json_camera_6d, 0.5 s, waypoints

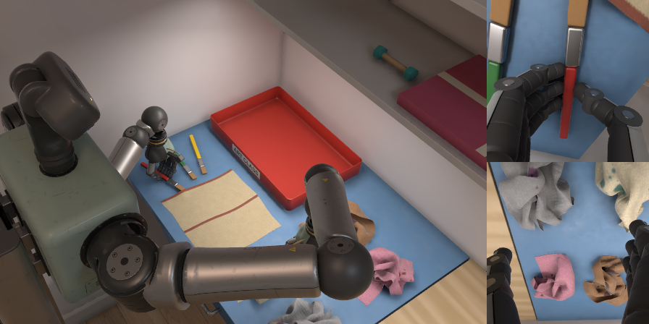R 168 254 1375, -1 69 73, -59 -59 55, 126, tips 0 -75 145, 23 74 147, 0 74 147, -23 74 147. L -262 37 1793, -1 69 72, -61 56 -55, 9, tips 0 15 145, 23 -12 147, 0 -12 147, -23 -12 147. Base. Camera 1349, 1 -69 -73
{"right": {"position": [0.168, 0.254, 1.375], "rotation": [-0.806, 0.425, -0.412, -0.592, -0.588, 0.551], "gripper": 0.126, "thumb": [0.000, -0.075, 0.145], "index": [0.023, 0.074, 0.147], "middle": [0.000, 0.074, 0.147], "ring": [-0.023, 0.074, 0.147]}, "left": {"position": [-0.262, 0.037, 1.793], "rotation": [0.789, 0.451, -0.418, -0.615, 0.563, -0.553], "gripper": 0.009, "thumb": [0.000, 0.015, 0.145], "index": [0.023, -0.012, 0.147], "middle": [0.000, -0.012, 0.147], "ring": [-0.023, -0.012, 0.147]}, "base": [0.000, 0.000, 0.000]}

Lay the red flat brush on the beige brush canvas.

{"right": {"position": [0.168, 0.254, 1.374], "rotation": [-0.806, 0.425, -0.412, -0.592, -0.589, 0.551], "gripper": 0.126, "thumb": [0.000, -0.075, 0.145], "index": [0.023, 0.074, 0.147], "middle": [0.000, 0.074, 0.147], "ring": [-0.023, 0.074, 0.147]}, "left": {"position": [-0.257, 0.020, 1.769], "rotation": [0.757, 0.472, -0.452, -0.653, 0.579, -0.488], "gripper": 0.000, "thumb": [0.000, 0.006, 0.141], "index": [0.023, -0.008, 0.145], "middle": [0.000, -0.007, 0.145], "ring": [-0.023, -0.007, 0.145]}, "base": [0.000, 0.000, 0.000]}
